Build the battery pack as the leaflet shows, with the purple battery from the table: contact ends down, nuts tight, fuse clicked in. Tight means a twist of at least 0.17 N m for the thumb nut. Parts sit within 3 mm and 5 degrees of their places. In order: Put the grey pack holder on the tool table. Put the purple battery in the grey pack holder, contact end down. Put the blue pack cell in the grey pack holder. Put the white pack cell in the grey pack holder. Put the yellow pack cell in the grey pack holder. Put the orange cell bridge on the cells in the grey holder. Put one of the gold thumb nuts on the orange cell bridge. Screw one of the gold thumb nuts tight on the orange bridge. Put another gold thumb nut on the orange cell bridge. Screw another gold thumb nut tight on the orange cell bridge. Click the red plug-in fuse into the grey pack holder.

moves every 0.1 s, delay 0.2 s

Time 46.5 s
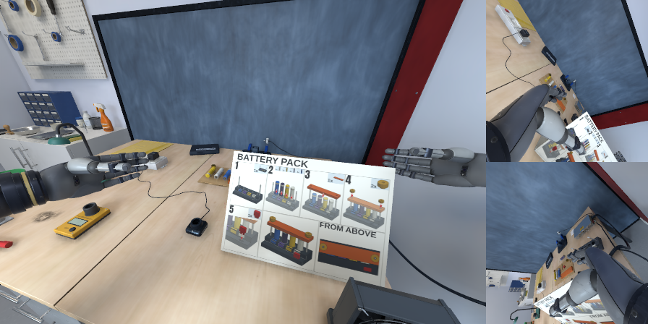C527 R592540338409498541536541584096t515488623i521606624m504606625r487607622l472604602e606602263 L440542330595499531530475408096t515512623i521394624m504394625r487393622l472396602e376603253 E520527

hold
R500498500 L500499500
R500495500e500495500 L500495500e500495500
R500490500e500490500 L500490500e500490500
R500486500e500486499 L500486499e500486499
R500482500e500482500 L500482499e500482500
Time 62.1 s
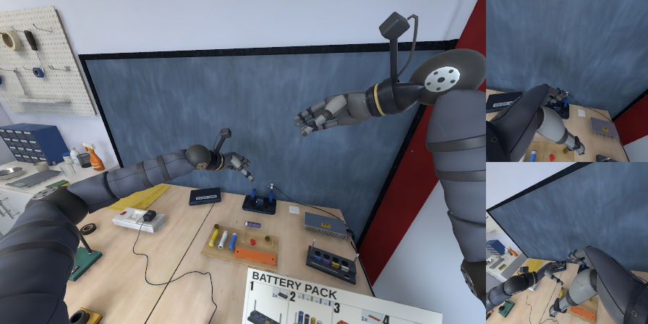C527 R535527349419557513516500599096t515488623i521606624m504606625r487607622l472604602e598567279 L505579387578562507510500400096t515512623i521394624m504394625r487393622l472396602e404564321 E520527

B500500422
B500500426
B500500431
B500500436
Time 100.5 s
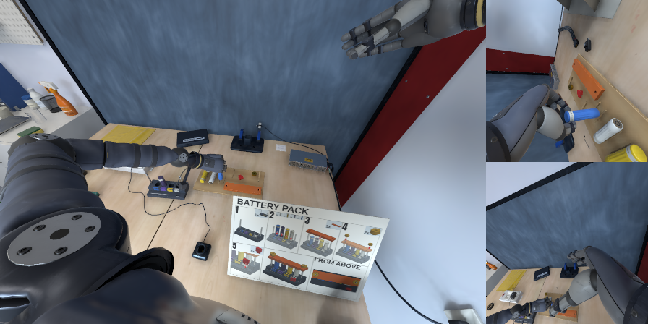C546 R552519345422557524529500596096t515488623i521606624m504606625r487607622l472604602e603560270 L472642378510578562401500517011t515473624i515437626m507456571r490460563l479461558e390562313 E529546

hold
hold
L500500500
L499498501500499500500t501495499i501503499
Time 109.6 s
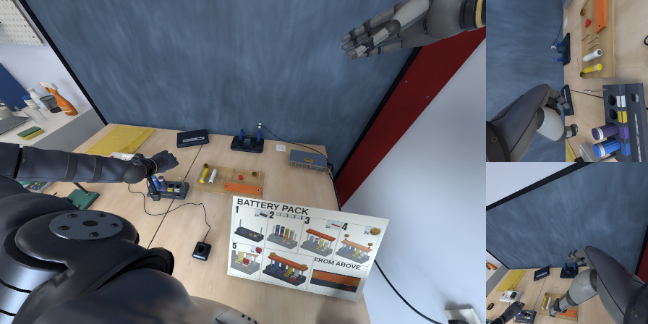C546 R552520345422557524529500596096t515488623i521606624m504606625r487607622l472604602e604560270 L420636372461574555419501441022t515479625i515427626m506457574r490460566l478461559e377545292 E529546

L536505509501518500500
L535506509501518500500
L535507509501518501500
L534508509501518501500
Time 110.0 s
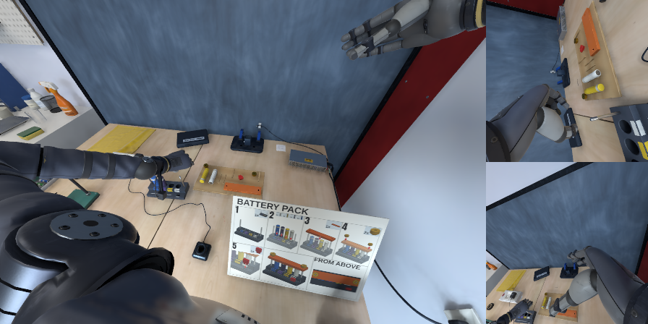C546 R552520345422557524529500596096t515488623i521606624m504606625r487607622l472604602e604560270 L437638376477573564406501465022t515479625i515427626m506457574r490460566l478461559e379551297 E529546

L533509508502518500500
L530512508502518500500
L527515508501519500500
L524519507501518500500
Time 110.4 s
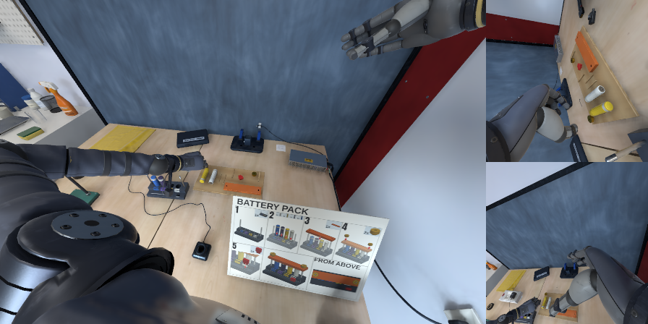C546 R552520345422557524529500596096t515488623i521606624m504606625r487607622l472604602e604560270 L453643381497571570400500495022t515479625i515427626m506457574r490460566l478461559e382559303 E529546

L519523507501516500500
L513526508501511500500
L508523509501506500500
L504514505500503500500
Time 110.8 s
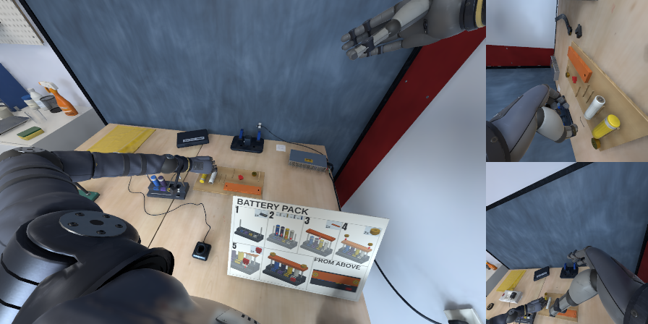C546 R552520345422557524529500596096t515488623i521606624m504606625r487607622l472604602e604560270 L460652384510571570401500514022t515479625i515427626m506457574r490460566l478461559e387571308 E529546

hold
hold
hold
hold
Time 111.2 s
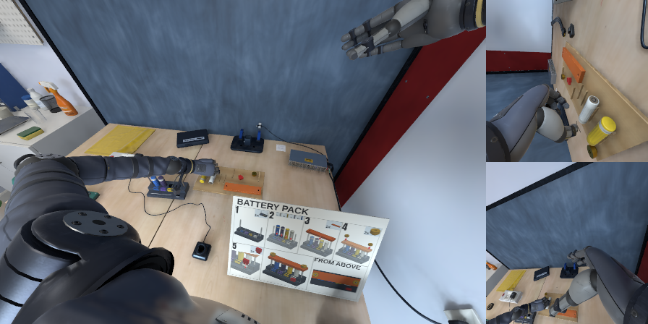C546 R552520345422557524529500596096t515488623i521606624m504606625r487607622l472604602e604560270 L461656385512571570401500517022t515479625i515427626m506457574r490460566l478461559e389574309 E529546

hold
L500499501
hold
hold
L500501500
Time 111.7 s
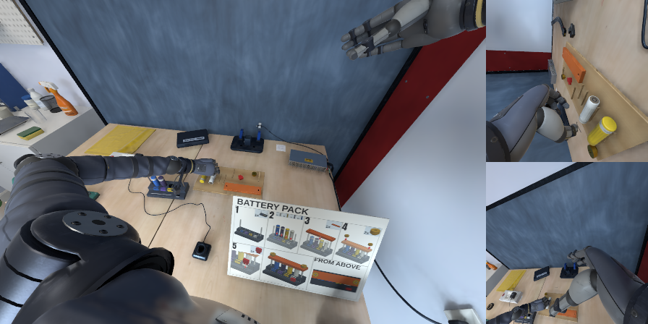C546 R552520345422557524529500596096t515488623i521606624m504606625r487607622l472604602e604560270 L461655385512570570401500517022t515479625i515427626m506457574r490460566l478461559e389574309 E529546

L500508503
L501516507
L502520509
L502519509
L501517508
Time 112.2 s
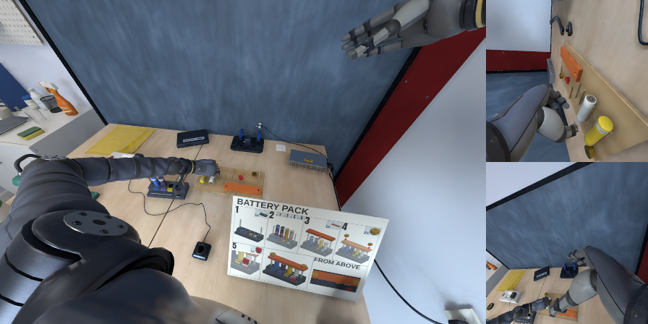C546 R552520345422557524529500596096t515488623i521606624m504606625r487607622l472604602e604560270 L461660387512571570401500517022t515479625i515427626m506457574r490460566l478461559e392579310 E529546

L501513507500499500500
L501507503
hold
L500501500
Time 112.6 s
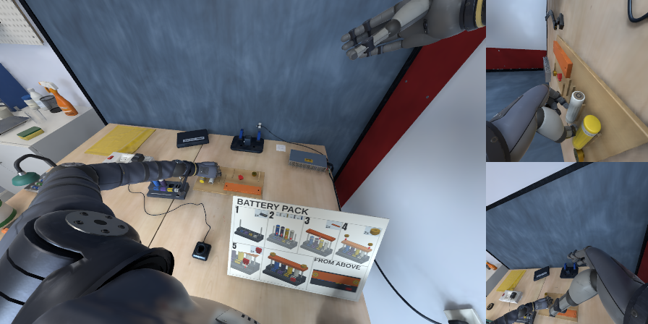C546 R552520345422557524529500596096t515488623i521606624m504606625r487607622l472604602e604560270 L462666391512571570401500516022t515479625i515427626m506457574r490460566l478461559e395584311 E529546

Lt499500500i499500499
hold
hold
hold
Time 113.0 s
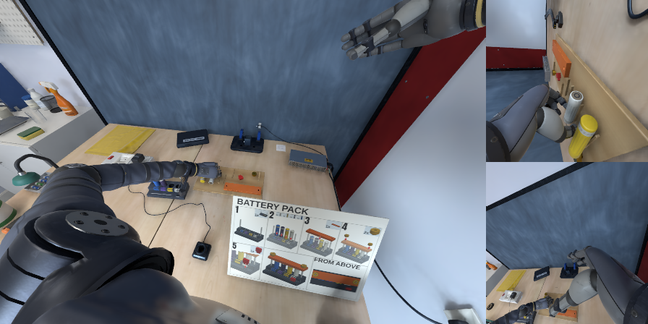C546 R552520345422557524529500596096t515488623i521606624m504606625r487607622l472604602e604560270 L462667391512571570401500516021t515479625i515428625m506456574r490460566l478461559e395585312 E529546

hold
hold
hold
hold
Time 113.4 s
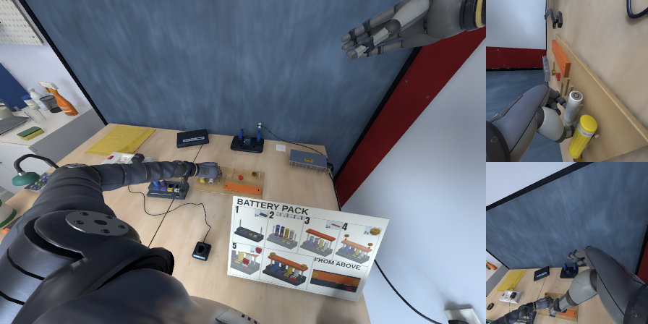C546 R552520345422557524529500596096t515488623i521606624m504606625r487607622l472604602e604560270 L462667391512571570401500516021t515478624i515428625m506456574r490460566l478461559e395585311 E529546

Lt500495500i500504501
hold
Lt500495500i500505500
Lt500495500i500507500
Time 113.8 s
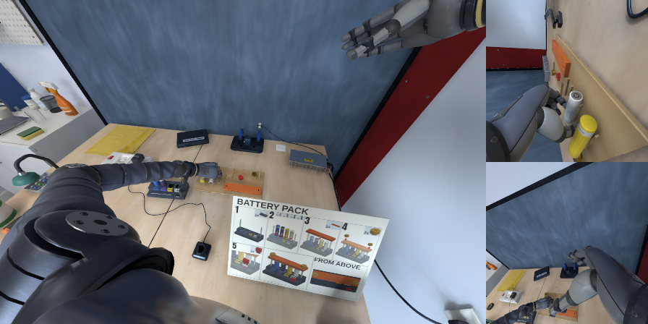C546 R552520345422557524529500596096t515488623i521606624m504606625r487607622l472604602e604560270 L462667391512571570401500516016t515475625i515430626m506457574r490460566l478461559e395585311 E529546

Lt500495500i500507500
Lt501500500i500506500
Lt501498499i501504499m500500499
Lt501497499r500500499l501500499
